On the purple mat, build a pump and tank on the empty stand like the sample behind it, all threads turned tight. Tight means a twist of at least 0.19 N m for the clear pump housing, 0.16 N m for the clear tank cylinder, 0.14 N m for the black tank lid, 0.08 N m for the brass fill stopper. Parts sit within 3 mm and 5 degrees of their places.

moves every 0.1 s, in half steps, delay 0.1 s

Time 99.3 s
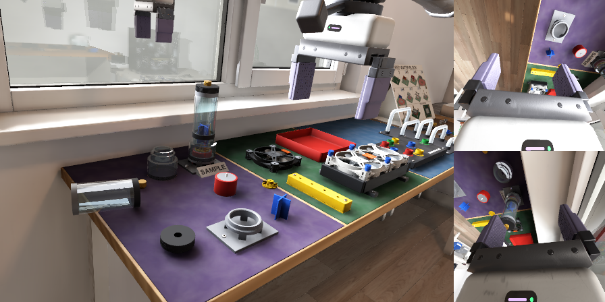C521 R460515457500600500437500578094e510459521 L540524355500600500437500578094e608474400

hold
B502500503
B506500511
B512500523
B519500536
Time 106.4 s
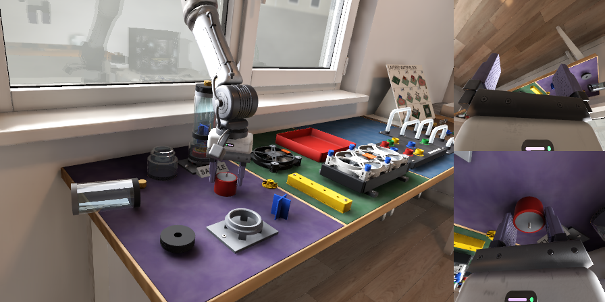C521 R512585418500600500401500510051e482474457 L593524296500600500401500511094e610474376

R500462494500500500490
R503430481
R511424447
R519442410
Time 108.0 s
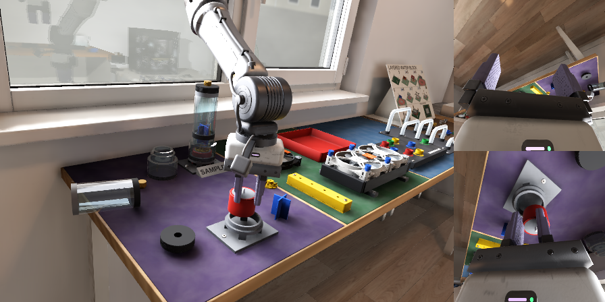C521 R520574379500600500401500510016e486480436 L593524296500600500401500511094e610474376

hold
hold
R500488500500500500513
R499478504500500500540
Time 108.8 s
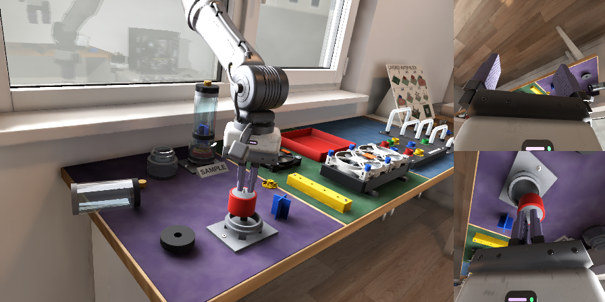C521 R519571386500600500401500510017e483478442 L593524296500600500401500511094e610474376

R499500498500500500540
R499500498500500500540
R501500502500500500539
hold
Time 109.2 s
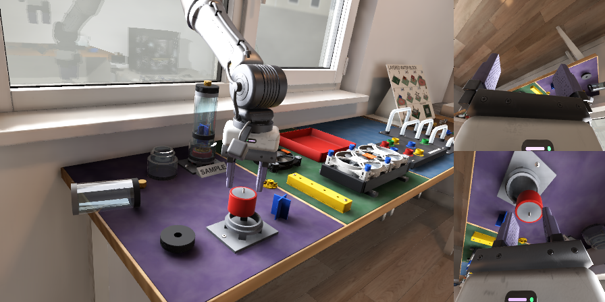C521 R518570385500600500401500510053e483478443 L593524296500600500401500511094e610474376

R500500500
hold
hold
R500504500
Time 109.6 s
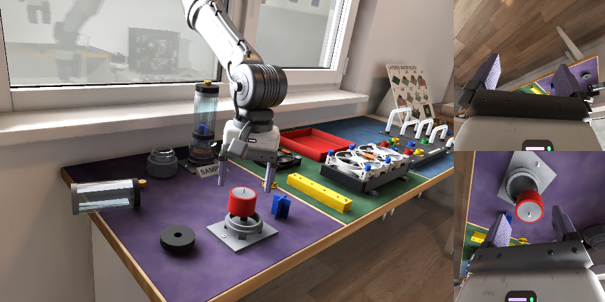C521 R518570385500600500400500510074e483478443 L593524296500600500401500511094e610474376

R500516500
R500528500
R500530500
R500526500
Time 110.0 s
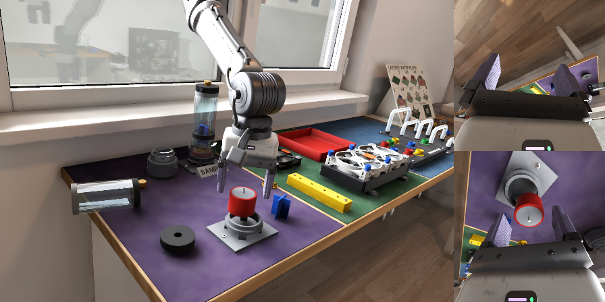C521 R518575386500600500401500510074e485479441 L593524296500600500401500511094e610474376

R502514499
hold
hold
R498500501
hold
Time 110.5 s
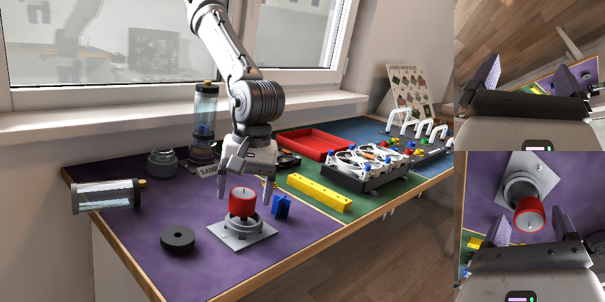C521 R518577385500600500400500510074e486479440 L593524296500600500401500511094e610474376

hold
R500500500500500500460
R500500500500500500460
R500500500500500500460
hold
R500500500500500500460
R500500500500500500460
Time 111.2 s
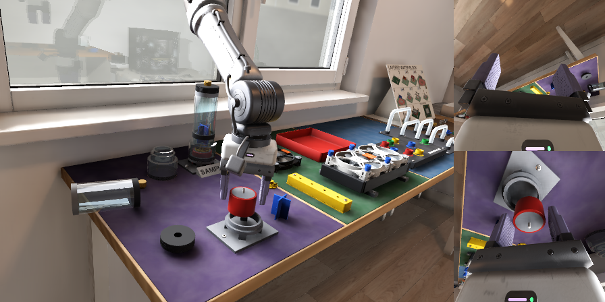C521 R518577385500600500400500510052e486479440 L593524296500600500401500511094e610474376

R500500500500500500490
R500500500500500500490
R500496500500500500490
R500488500
R502486491
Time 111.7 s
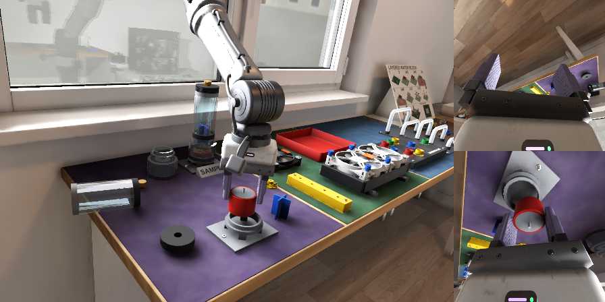C521 R519576386500600500401500510051e485479440 L593524296500600500401500511094e610474376

R506490476
R508492467
R507494473
R502498485
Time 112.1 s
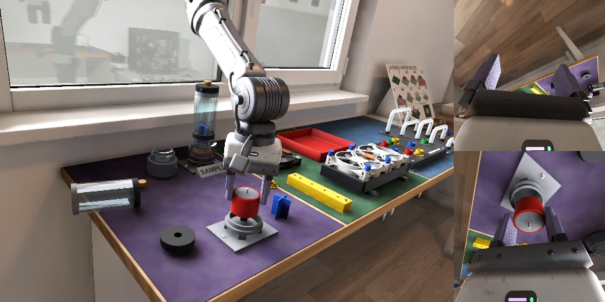C521 R520575380500600500400500510051e486480437 L593524296500600500401500511094e610474376

hold
hold
hold
hold
R500502500
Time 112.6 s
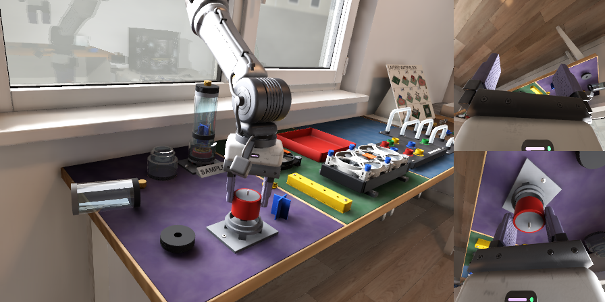C521 R520575380500600500401500510051e487480436 L593524296500600500401500511094e610474376

R502506499
R501508498
R499508498
R499508498
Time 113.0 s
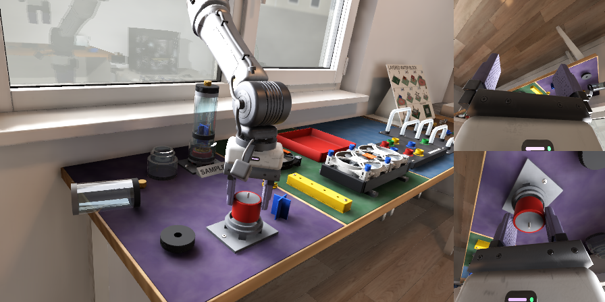C521 R520577380500600500401500510051e488480435 L593524296500600500401500511094e610474376

R500508500
R500510500
R500510500
R500510500
